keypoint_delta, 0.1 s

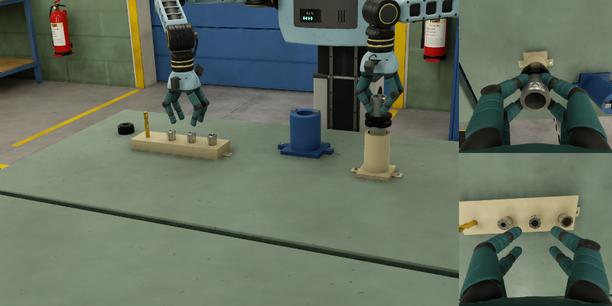R -143 513 1676, 0 100 0, 88 0 -48, 44, tips 19 -29 131, 19 31 132, -19 31 132, -19 -31 132. L 331 445 1471, 0 100 0, -87 0 50, 15, tips 20 14 130, 19 -17 131, -19 -15 130, -19 14 130. Base. Camera 619, -2 35 94, 100 5 0

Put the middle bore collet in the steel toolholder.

R499515501508500494492499503t500506499i500492498m500492498r500508498 L500437502514500495484500503t498473485i500542471m500539472r500462472 B500500500
